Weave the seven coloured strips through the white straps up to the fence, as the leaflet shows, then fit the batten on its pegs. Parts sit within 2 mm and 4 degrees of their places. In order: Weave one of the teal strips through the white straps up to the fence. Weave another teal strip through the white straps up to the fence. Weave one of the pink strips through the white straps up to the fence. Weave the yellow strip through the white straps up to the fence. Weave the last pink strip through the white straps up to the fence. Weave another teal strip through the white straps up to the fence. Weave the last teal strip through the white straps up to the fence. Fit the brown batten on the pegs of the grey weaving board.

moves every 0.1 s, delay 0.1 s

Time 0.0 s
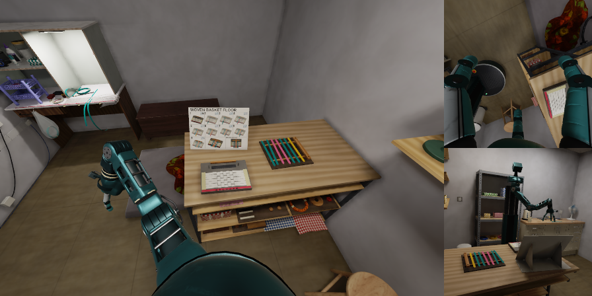C546 R405653334499599514569491572148t500416653i573542653m427542653e457619293 E501546

hold
B501500498
B502500493
B504500485
B506500477
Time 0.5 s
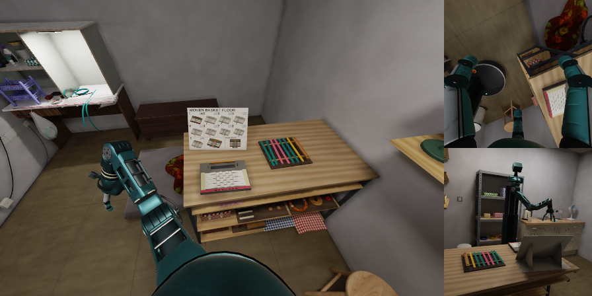C546 R405653334499599514569491572148t500416653i573542653m427542653e457619293 E502546

B509500470
R501500502 B511500463
B513499456
R501500501 B515499449
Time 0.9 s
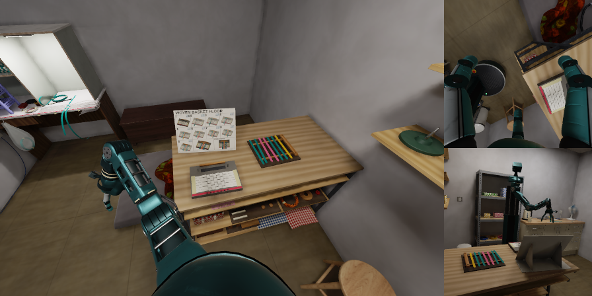C546 R405653334499599514569490572148t500416653i573542653m427542653e456619292 E502546

B516499444
R502500501 B518499439
B519499433
B521499428
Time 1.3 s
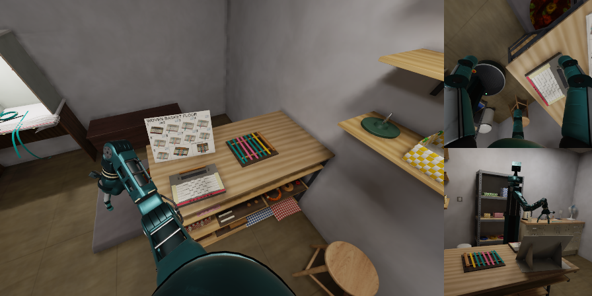C546 R405653335499599514569490572148t500416653i573542653m427542653e456619292 E502546

B522498424
B523498421
B524498419
B525498417
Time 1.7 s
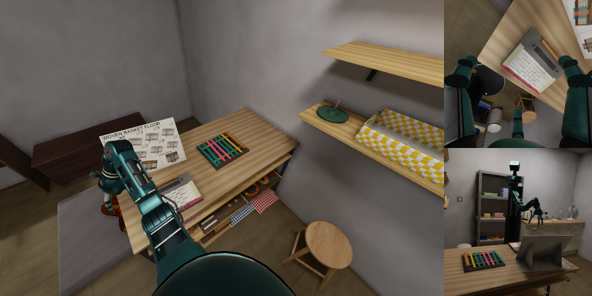C546 R405653334499599514569491572148t500416653i573542653m427542653e456619291 E502546

B525498415
B525498414
B525498413
B525498414
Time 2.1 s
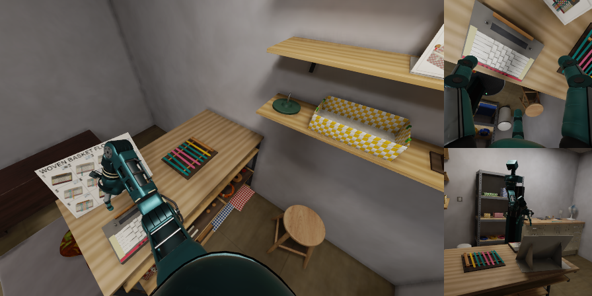C546 R405653334499599514569491572148t500416653i573542653m427542653e455619291 E502546

B525498415
B524498417
B523498419
B523498422
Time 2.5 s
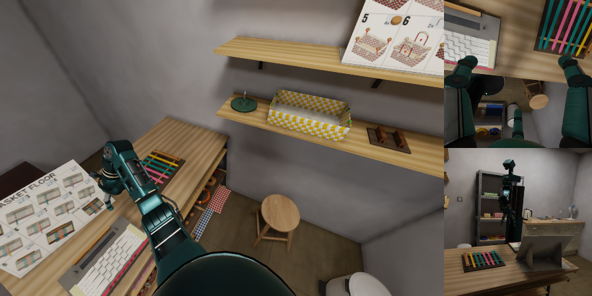C546 R405653334499599513569491572148t500416653i573542653m427542653e456619291 E501546

B522498426
B520498431
B519498436
B518498441
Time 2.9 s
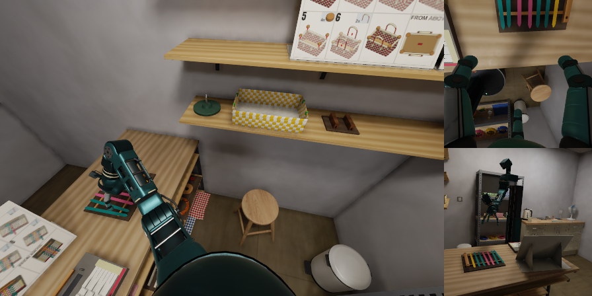C546 R405653334499599513569491572148t500416653i573542653m427542653e456619291 E501546

B516499447
R500500499 B513499453
B512499459
B510499465
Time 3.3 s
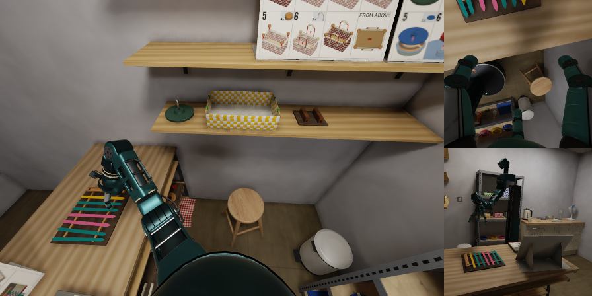C546 R405653334499599513569491572148t500416653i573542653m427542653e456619292 E501546

B508499472
R499500499 B505499480
B504499487
hold
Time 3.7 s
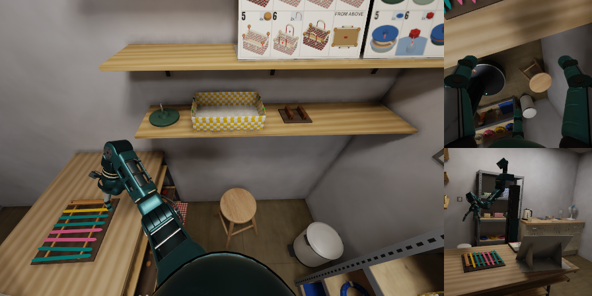C546 R405653334499599513569491572148t500416653i573542653m427542653e457619293 E501546

R499499499 B502499503
B505499513
B511499524
R500501501 B516500535
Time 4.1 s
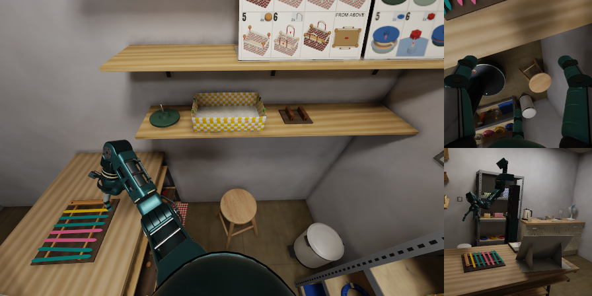C546 R405653334499599514569491572148t500416653i573542653m427542653e458619294 E501546

B520500546
R499501501 B523500555
B526501563
B530502572
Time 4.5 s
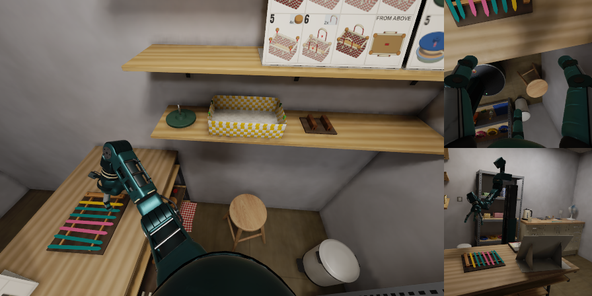C546 R405653334499599514569491572148t500416653i573542653m427542653e458619292 E501546

R499500499 B533502579
B535503583
R499501501 B537503588
B539503590
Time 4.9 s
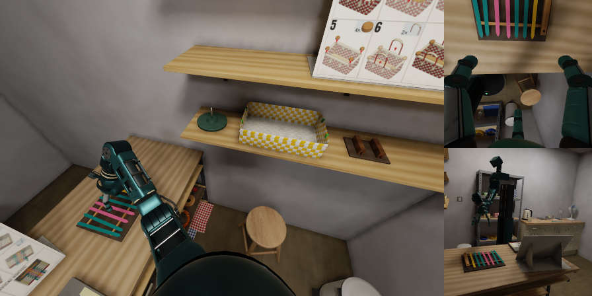C546 R404653334499599514569491572148t500416653i573542653m427542653e459619293 E501546

B539504590
B539504590
B539504587
B538504584
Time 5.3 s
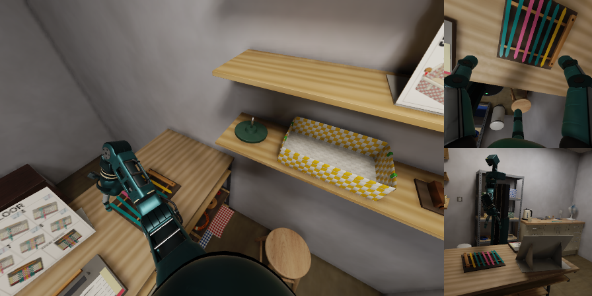C546 R404653334499599514569491572148t500416653i573542653m427542653e459619292 E501546

B536504581
B534504575
B532503567
B529503560
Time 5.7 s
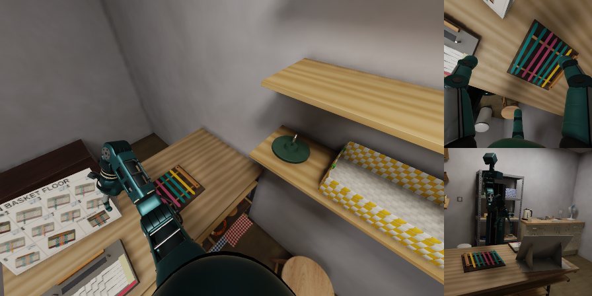C546 R404653334499599514569491572148t500416653i573542653m427542653e459619292 E501546

B525502552
R501500500 B521502544
B517502535
R501499499 B512502526
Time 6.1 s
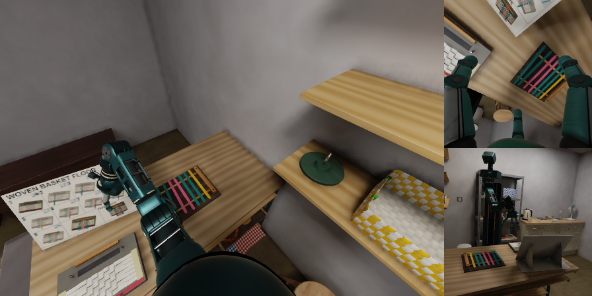C546 R404653334499599514569491572148t500416653i573542653m427542653e458619292 E501546

R501499499 B508502516
R502499500
hold
hold
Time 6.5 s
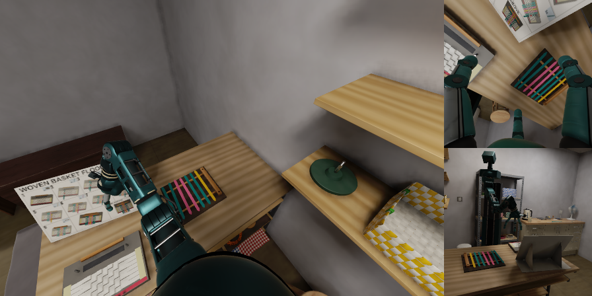C546 R405653334499599514569491572148t500416653i573542653m427542653e457619293 E502546

hold
hold
hold
B500500500 E507502
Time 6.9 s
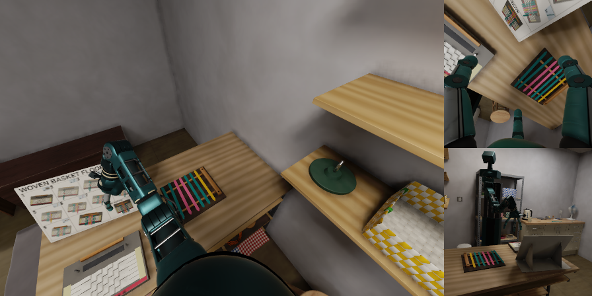C546 R405653334499599514569491572148t500416653i573542653m427542653e457619293 E501546

E528508
E561518
E594527
E617534
